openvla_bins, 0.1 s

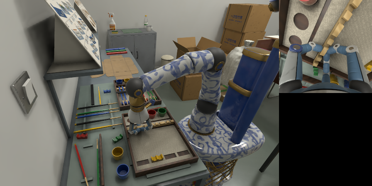R 2 173 722, 7 76 64, 24 61 -75, 9, tips 0 -17 132, 7 7 130, -7 7 130. Base. Camera 569, 0 -84 -54

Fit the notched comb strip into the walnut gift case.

128 129 129 128 128 128 0 128 128 128 128 128 128 128 128 128 128 128 128
